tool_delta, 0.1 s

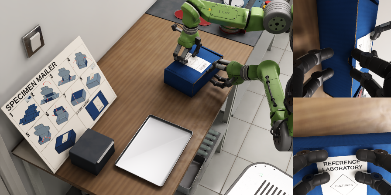R 173 1051 1239, -3 100 2, 65 0 76, 36, tips 19 -26 131, 18 26 130, -18 26 131, -18 -26 131. L 280 1059 1150, -67 52 53, -40 -85 34, 26, tips 18 21 146, 18 -21 146, -18 -21 147, -18 21 147. Base. Camera 1129, 0 72 69, 100 0 0

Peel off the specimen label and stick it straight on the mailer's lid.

R499501502500500500499t500499500i500500500m500504502r500499501 L501483513497496501499t500500500i500500500m500500500r500500500 B500500500
